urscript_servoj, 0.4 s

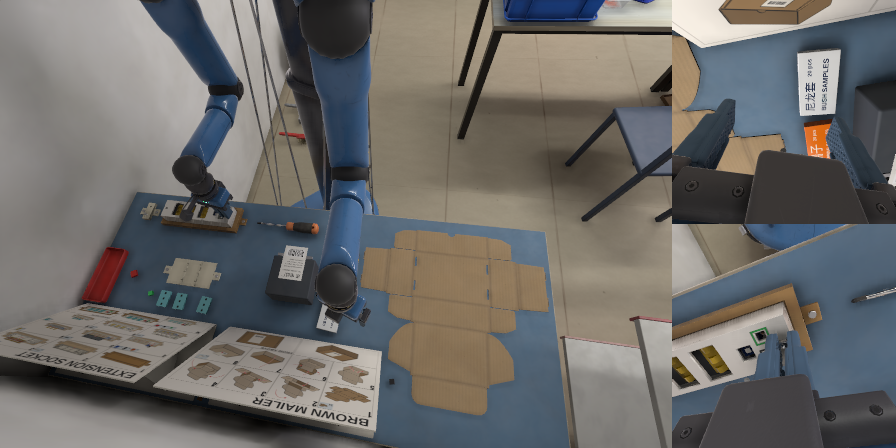R joints -24 -18 120 0 -103 -167, 301 -116 62, 0 0 -100, -20 98 0, 8. L joints 25 -1 113 0 -112 -25, 388 360 107, 0 0 -100, 0 -100 0, 94. Torso joints 744. Base. Camera 504 496 921, -34 -30 -89, -50 86 -10
servoj([-0.4227, -0.3101, 2.1019, 0.0003, -1.7934, -2.9200]) # right
rq_move(233) # right
servoj([0.4382, -0.0153, 1.9724, 0.0002, -1.9569, -0.4381]) # left
rq_move(0) # left
set_torso([0.744])
set_base([0.000, 0.000, 0.0000])

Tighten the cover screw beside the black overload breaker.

servoj([-0.4241, -0.3156, 2.1053, -0.0016, -1.7831, -2.7013]) # right
rq_move(239) # right
set_base([0.000, 0.000, -0.0001])
